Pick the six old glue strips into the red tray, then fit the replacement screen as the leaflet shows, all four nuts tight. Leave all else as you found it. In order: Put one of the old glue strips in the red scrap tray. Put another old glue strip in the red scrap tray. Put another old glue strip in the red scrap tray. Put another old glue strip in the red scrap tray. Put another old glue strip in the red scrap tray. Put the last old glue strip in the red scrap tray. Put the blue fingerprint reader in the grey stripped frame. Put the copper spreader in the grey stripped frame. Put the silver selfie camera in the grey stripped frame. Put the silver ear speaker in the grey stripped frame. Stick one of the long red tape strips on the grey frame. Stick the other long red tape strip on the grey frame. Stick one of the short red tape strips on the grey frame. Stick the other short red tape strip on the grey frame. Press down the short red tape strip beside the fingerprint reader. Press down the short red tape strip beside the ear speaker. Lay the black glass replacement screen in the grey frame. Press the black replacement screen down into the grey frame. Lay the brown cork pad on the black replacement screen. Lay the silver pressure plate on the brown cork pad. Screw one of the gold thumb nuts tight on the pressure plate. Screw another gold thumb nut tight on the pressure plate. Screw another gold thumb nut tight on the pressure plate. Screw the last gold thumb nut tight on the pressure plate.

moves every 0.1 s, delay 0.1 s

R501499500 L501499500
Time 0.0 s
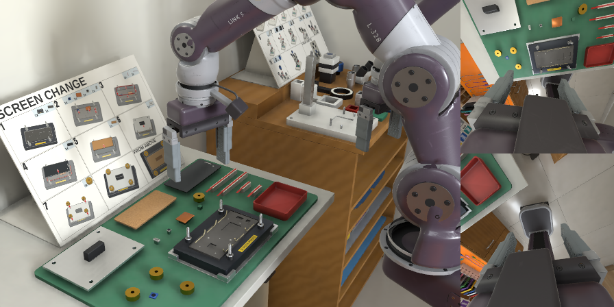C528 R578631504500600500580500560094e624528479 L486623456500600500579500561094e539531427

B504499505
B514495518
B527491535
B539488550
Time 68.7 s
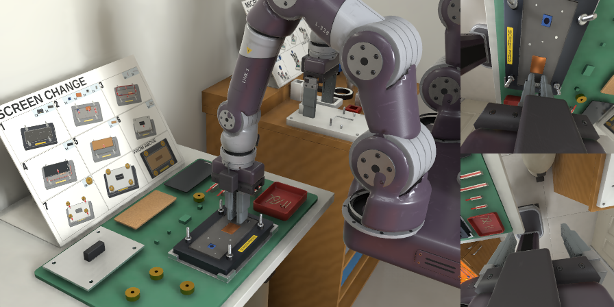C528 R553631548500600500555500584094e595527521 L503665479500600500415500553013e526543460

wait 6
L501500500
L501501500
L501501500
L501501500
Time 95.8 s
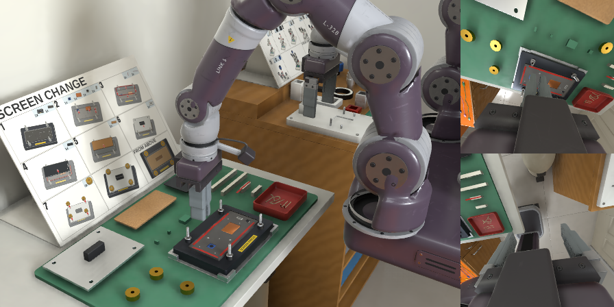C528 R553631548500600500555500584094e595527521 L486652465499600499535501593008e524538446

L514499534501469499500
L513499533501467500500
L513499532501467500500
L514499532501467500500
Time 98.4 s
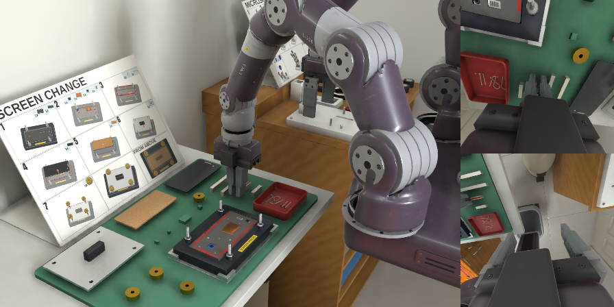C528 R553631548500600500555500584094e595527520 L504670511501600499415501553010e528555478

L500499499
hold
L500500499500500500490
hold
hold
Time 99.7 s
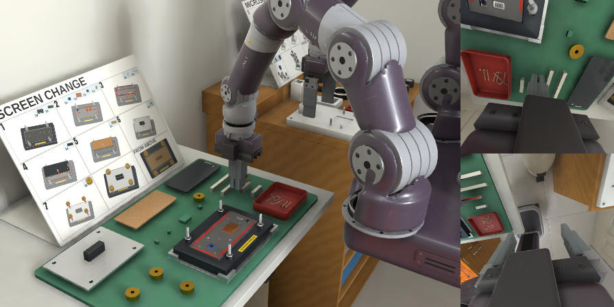C528 R553631548500600500555500584094e595527520 L504664512500600500416500555003e530551476

L500475486499531499500
L499486478500537500500
L499495474500539500500
L499499474499540500500
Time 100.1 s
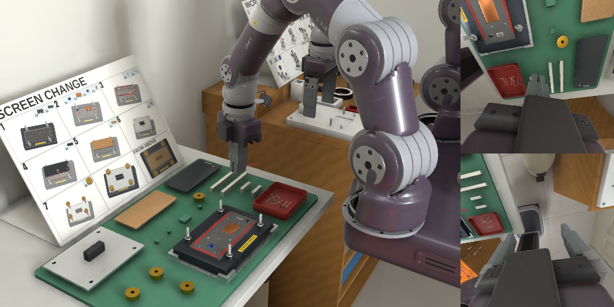C528 R553631548500600500555500584094e595527520 L504653507500600500446500584003e532544469

L499499474499540500500
L499499474499540500500
L500500473499539500500
L499503473499536500500
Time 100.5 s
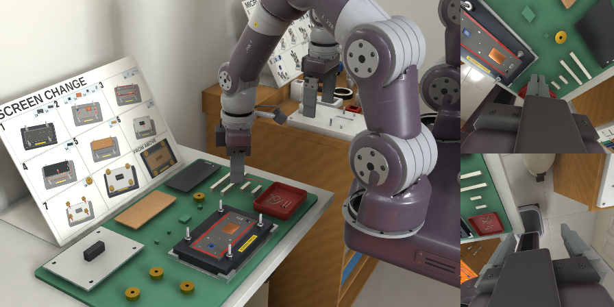C528 R553631548500600500555500584094e595527521 L503653496500600500504500600003e532540463

L498506475500532500500
L497512484500522500500
L497518492499512500500
L498517498499506500500
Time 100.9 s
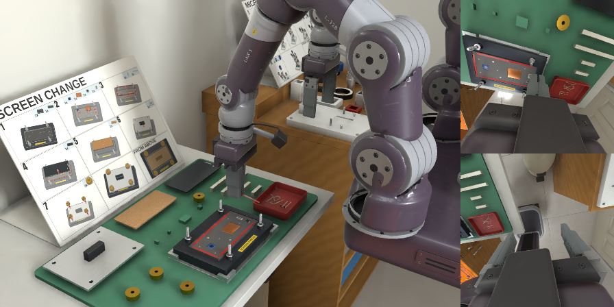C528 R553631548500600500555500584094e595527521 L502656486500600500549499587003e530540459

L499511500
L500504500
hold
hold
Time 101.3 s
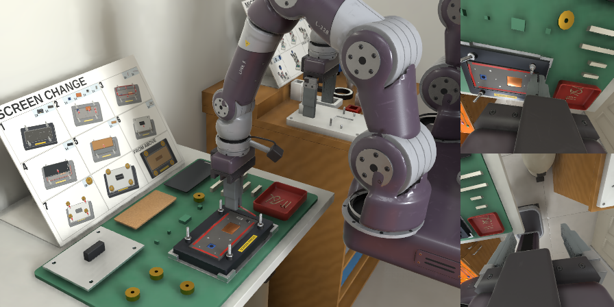C528 R553631548500600500555500584094e595527520 L501662486501600499553500584003e527544462

hold
hold
L501503499
L501506499
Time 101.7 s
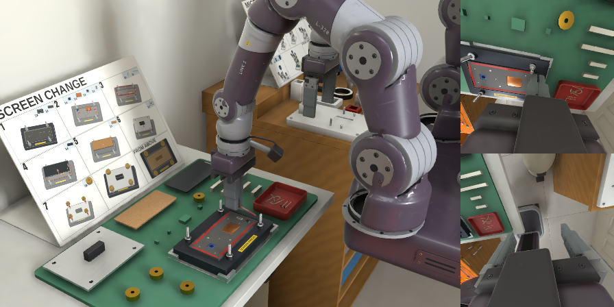C528 R553631548500600500555500584094e595527520 L501662486501600499553500585003e527544462

L501506499
L501505499
hold
hold
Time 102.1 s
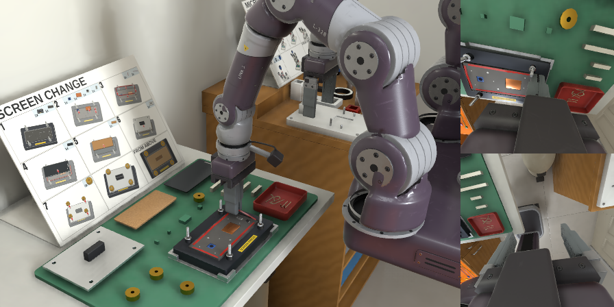C528 R553631548500600500555500584094e595527520 L502665485501600499553500585003e526546463

hold
L501499499500500501510
L500499499500500501506
L501496500
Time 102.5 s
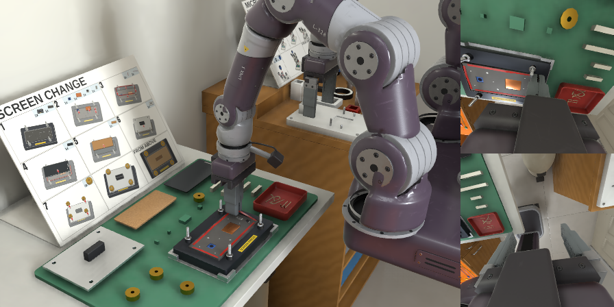C528 R553631548500600500555500584094e595527520 L502665485500600499553500585003e526546463

L501490500
L499482496
L495474489
L492478483
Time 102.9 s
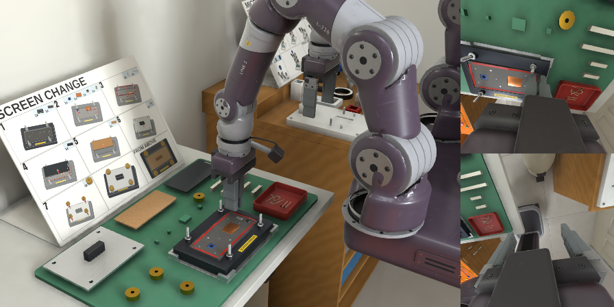C528 R553631548500600500555500584094e595527520 L501661485500600500553501585008e528543461

L489491479
L489501481
L494505489
L498505495
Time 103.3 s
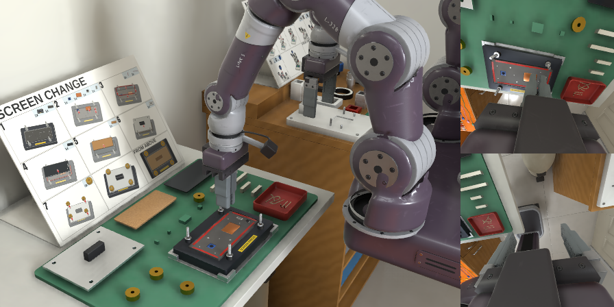C528 R553631548500600500555500584094e595527521 L497655477500600500553500585008e528539454

L500502498500500500500
hold
hold
hold
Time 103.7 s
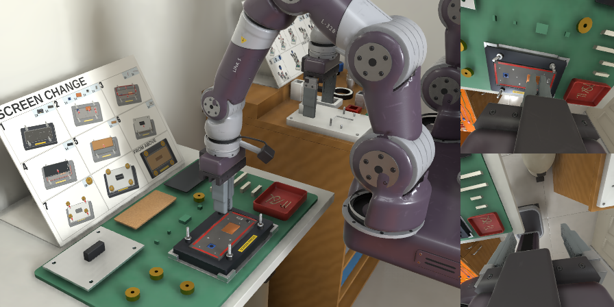C528 R553631548500600500555500584094e595527520 L496657476500600500553500585008e527540454

hold
L501498498500495500500
L502497495500488500500
L504497492500476500500
L504498490500464500500
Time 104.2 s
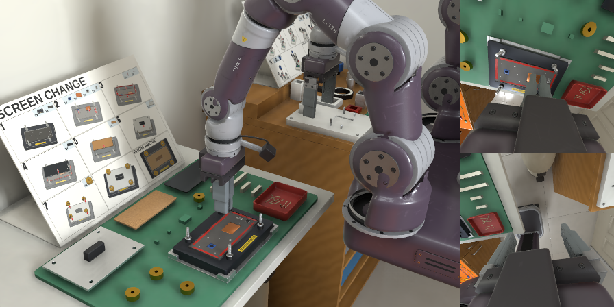C528 R553631548500600500555500584094e595527521 L497656475500600500541500591008e527540454

L504498490500457500500
L504499490500453500500
L504500490500451501500
L504501491500451500500
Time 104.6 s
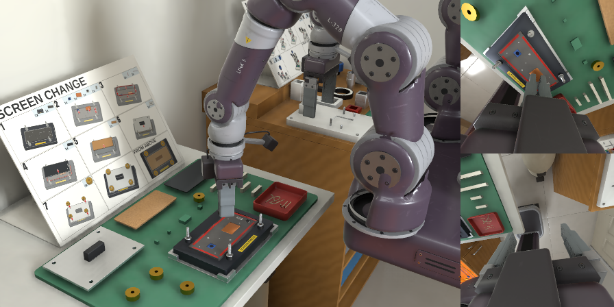C528 R553631548500600500555500584094e595527521 L498656470500600500475500597008e528539451

L504503491500453500500
L503506491500458500500
L503512492500471500500
L503517493500485500500
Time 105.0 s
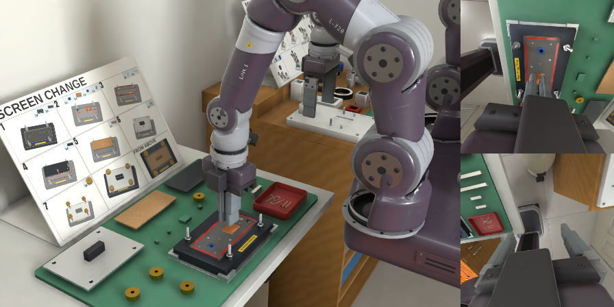C528 R553631548500600500555500584094e595527521 L499659467500600500420500560008e528539450

L502516496500494500500
L501511499
L501506499
hold
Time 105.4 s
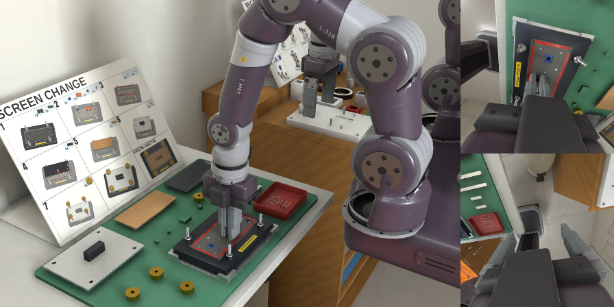C528 R553631548500600500555500584094e595527520 L500665465501600500415501553008e524543451

L501499500
hold
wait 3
L501500499
L501501499
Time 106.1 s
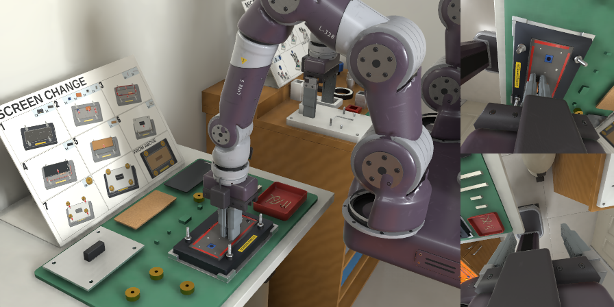C528 R553631548500600500555500584094e595527520 L500665465501600500415501553008e524543452

L500501500
L501499500
hold
hold
hold
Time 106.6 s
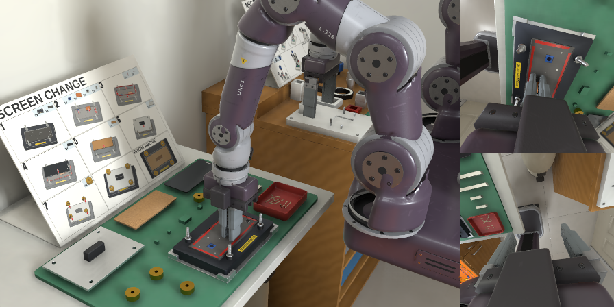C528 R553631548500600500555500584094e595527521 L500665465500600500415500553008e524543452

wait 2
L501499499
L502499498
L503500498
L503500498
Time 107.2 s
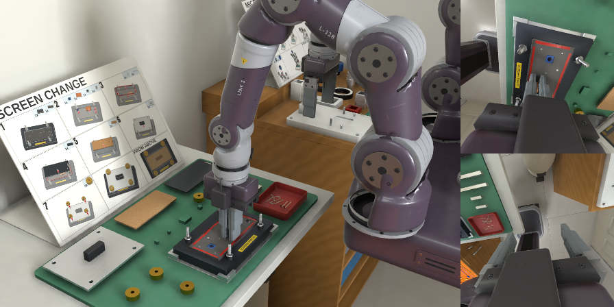C528 R553631548500600500555500584094e595527520 L500665465500600500415500553008e524543452

hold
hold
hold
L502499499
L500498499
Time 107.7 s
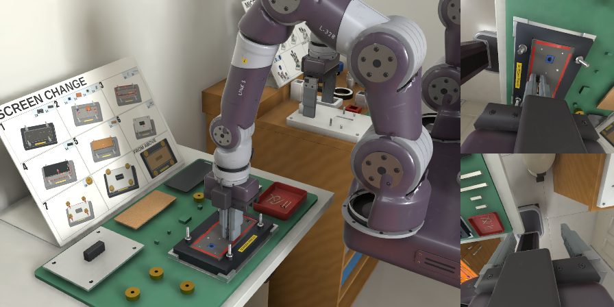C528 R553631548500600500555500584094e595527520 L500665465500600500415500553008e524543451

L498495498
L496492496
L488492488
L481495481500500500509
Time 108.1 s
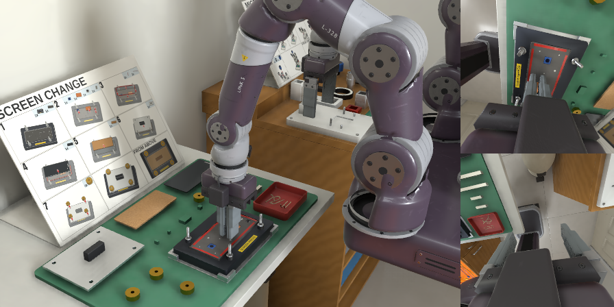C528 R553631548500600500555500584094e595527521 L498663463500600500415500553008e524542450

L481499480
L484501482
L489503488499500501500
L495504494
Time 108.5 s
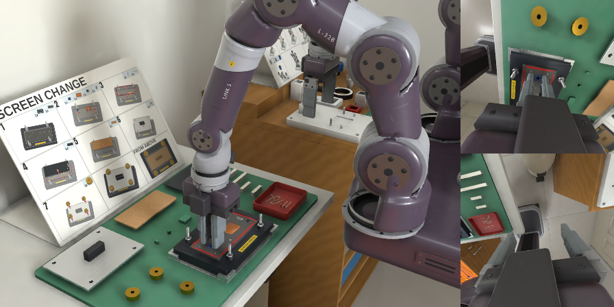C528 R553631548500600500555500584094e595527520 L490663455501600501415500553017e520543445

L499504498
L500504499
L501505500
L501504500
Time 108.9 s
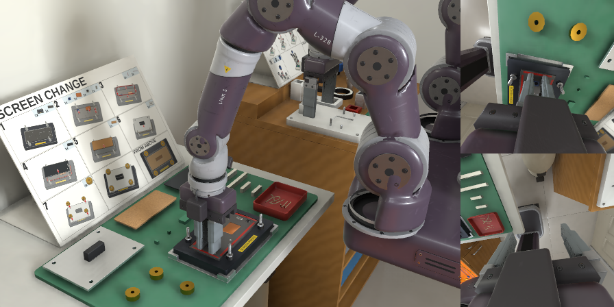C528 R553631548500600500555500584094e595527520 L489665455500600500415500553017e518544445

L501500500
L501497500
L502495502
L503495504500500500528
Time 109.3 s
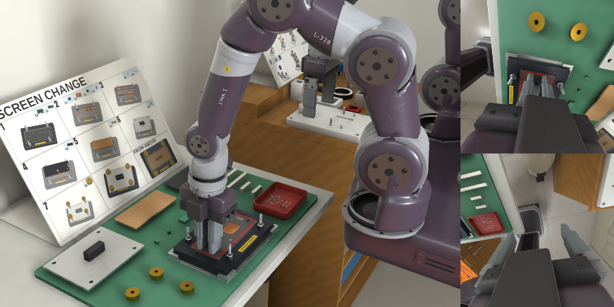C528 R553631548500600500555500584094e595527521 L490665455500600500415500553017e518544445

L504497505
L504499505
L503502502
L502504500
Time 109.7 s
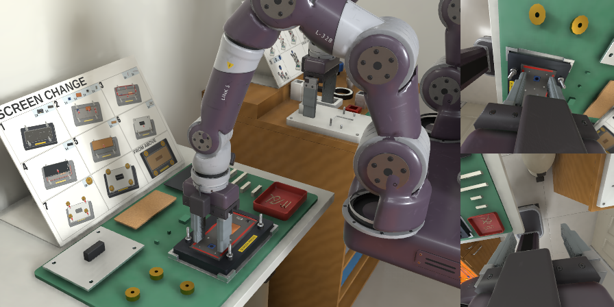C528 R553631548500600500555500584094e595527520 L491664457500600499415500553045e520544446

L501504500
L501503500
L501500500
L501497501
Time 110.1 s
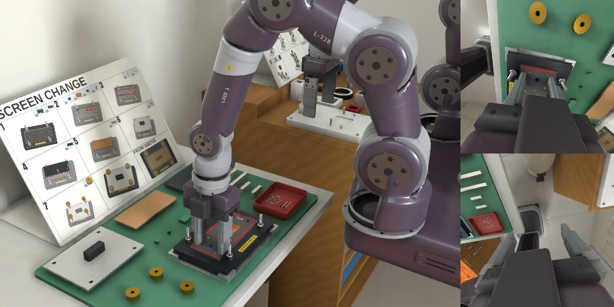C528 R553631548500600500555500584094e595527521 L491665457500600500415500553045e519544447

L505495506
L509495511
L510497514
L509499514
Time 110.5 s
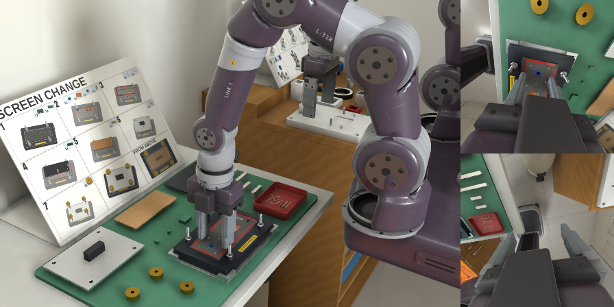C528 R553631548500600500555500584094e595527520 L493664460500600499415500553045e521543448

L506502508
L502504502
L501505500
L501503499
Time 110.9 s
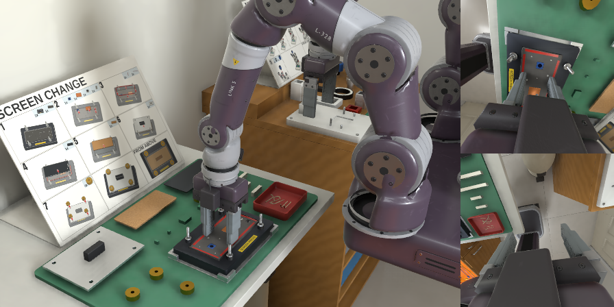C528 R553631548500600500555500584094e595527520 L495665464500600499415500553045e521544451

L501500499
L502497500
L506495506
L509495512
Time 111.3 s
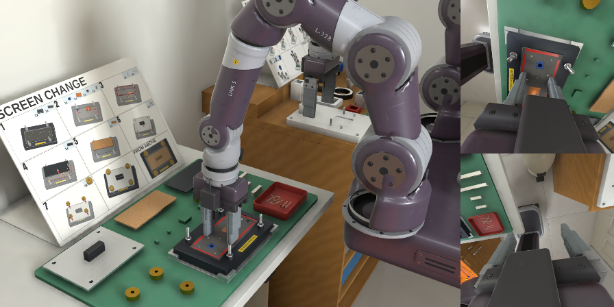C528 R553631548500600500555500584094e595527521 L495665464500600499415500553045e522544451

L510497514
L509500514
L506502508
L502504502
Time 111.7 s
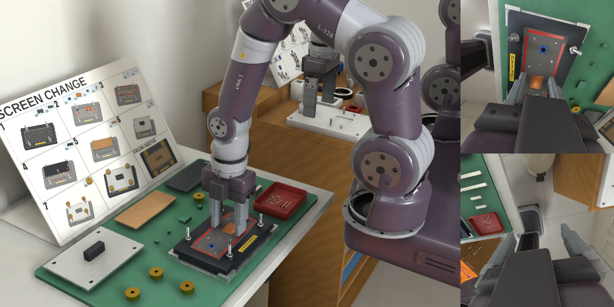C528 R553631548500600500555500584094e595527520 L499664470500600499415500553045e524543454

L501504500
L501503499
L501500499
L502497500
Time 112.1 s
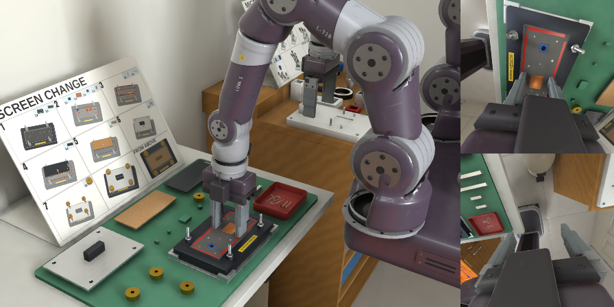C528 R553631548500600500555500584094e595527521 L499665470500600500415500553045e524544455

L505495506
L508495512
L510497514
L510500513
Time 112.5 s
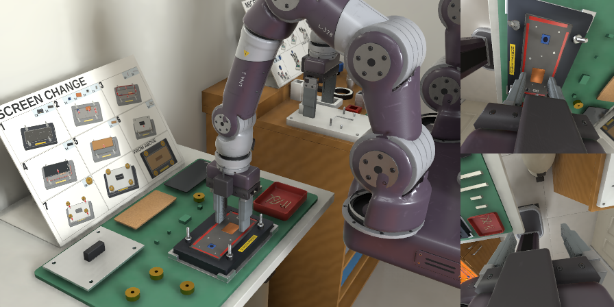C528 R553631548500600500555500584094e595527520 L502664474500600499415500553045e526543456

L506502508
L502504502
L501504499
L501503499
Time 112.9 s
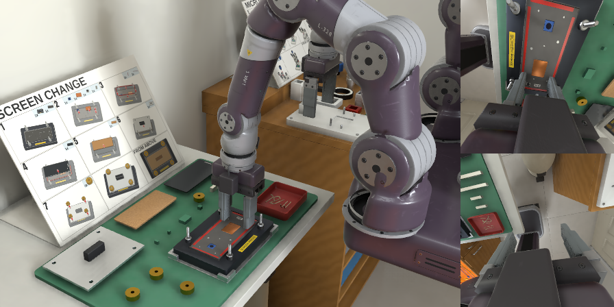C528 R553631548500600500555500584094e595527520 L503665477500600499415500553045e527544459

L501500499
L501497500
L502495501
L503495503500500500472
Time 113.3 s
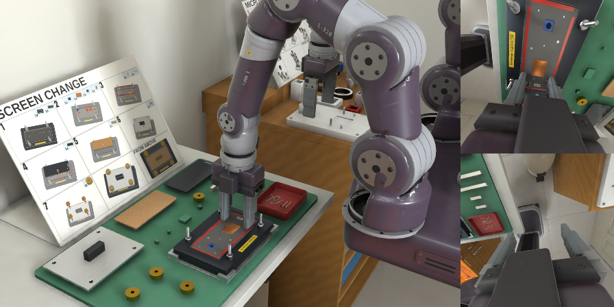C528 R553631548500600500555500584094e595527521 L504665477500600499415500553045e527544459

L504497504
L504500505
L502502503
L501504500
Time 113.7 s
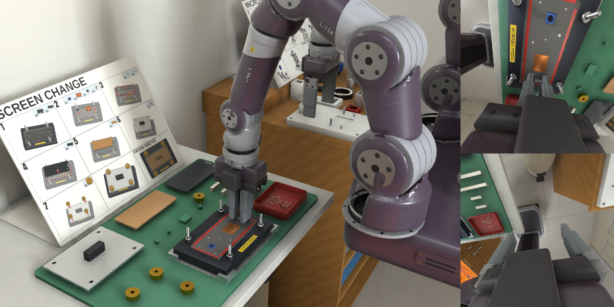C528 R553631548500600500555500584094e595527520 L505664479500600499415501553017e528544459

L501504499
L501504499
hold
hold
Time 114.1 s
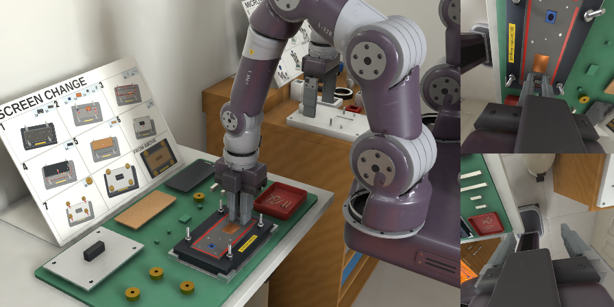C528 R553631548500600500555500584094e595527521 L505665479500600500415500553017e527544460

hold
L501500499
L501496499
L501490499
L500484501
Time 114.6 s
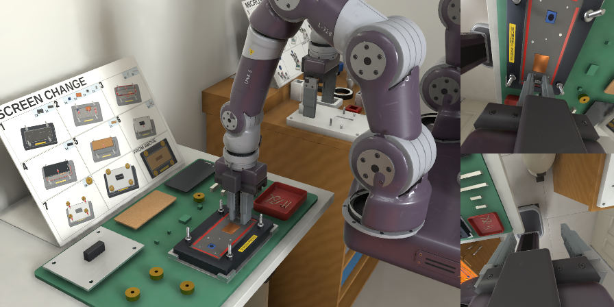C528 R553631548500600500555500584094e595527520 L505665479500600499415501553017e528544460

L497477508
L493474517
L488482530
L483492541500501500540
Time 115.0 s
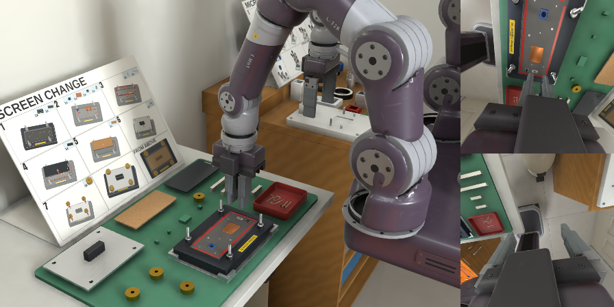C528 R553631548500600500555500584094e595527520 L503656483500600500415500553017e531539458

L481497545500501500540
L481499546501500500540
L482500546501500500528
L482500545
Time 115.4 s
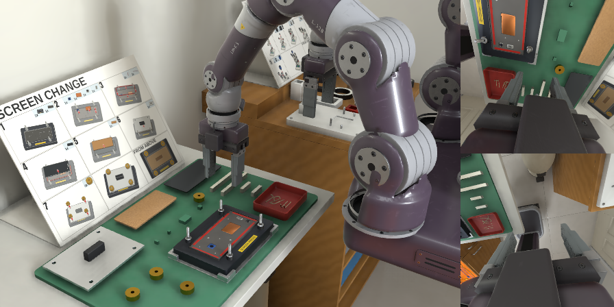C528 R553631548500600500555500584094e595527520 L495654502500600499416501554059e527545468

L482499545
L481500545501501501500
L482502543
L484504539
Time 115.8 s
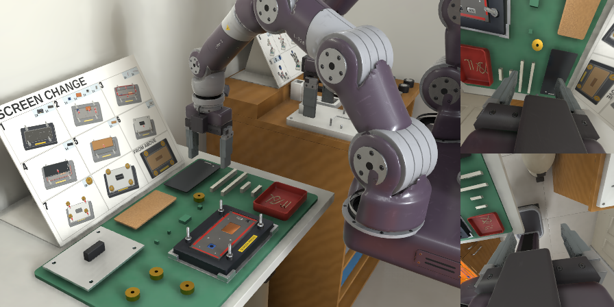C528 R553631548500600500555500584094e595527520 L487654523500600499416501554078e523556479

Re499501501 L488508528e490523519
L492512518
L496513510
L499512503
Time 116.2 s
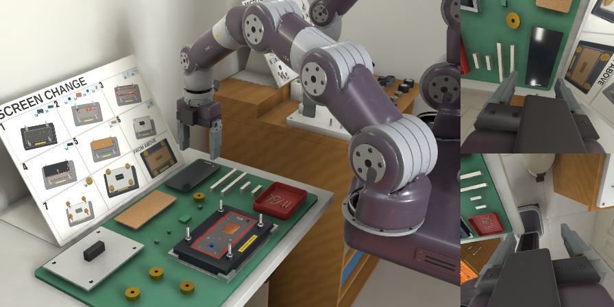C528 R553631548500600500555500584094e595527520 L481657536500600499416501555078e518567487

L500507500
L500502499
L500500499
hold
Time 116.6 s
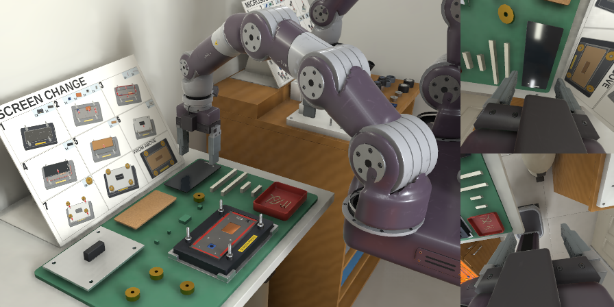C528 R553631548500600500555500584094e595527520 L481661537500600499416500555078e518570488

hold
L500500499
L500504498
L499509496
L498515495500499500500
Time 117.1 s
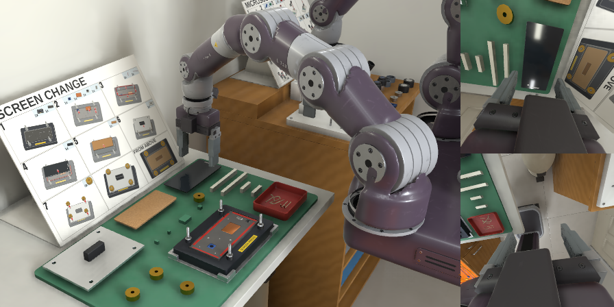C528 R553631548500600500555500584094e595527520 L481663537500600499416500555078e518570488

L498518495500498500500
L499514496
L500508498501500500500
L501504499
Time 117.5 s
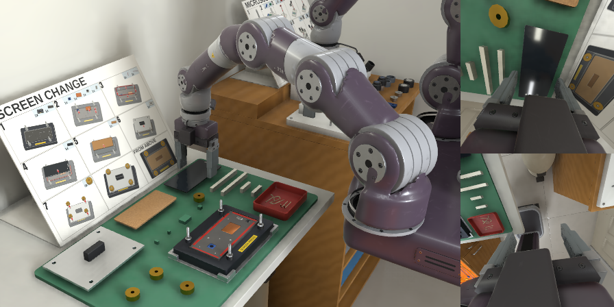C528 R553631548500600500555500584094e595527520 L480669535500600499415500553078e516574489

hold
L500500499
L500499499500500500486
hold
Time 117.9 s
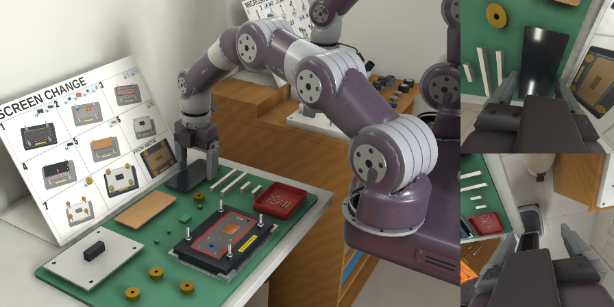C528 R553631548500600500555500584094e595527520 L480670535500600500415500553073e516575489

L501499499500500500495
hold
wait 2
L500492499
L500484499
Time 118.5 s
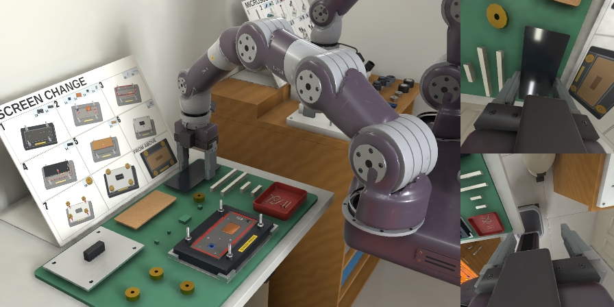C528 R553631548500600500555500584094e595527520 L480670535500600500415501553067e516575489

L502472497
L504464491
L507468477
L511477463
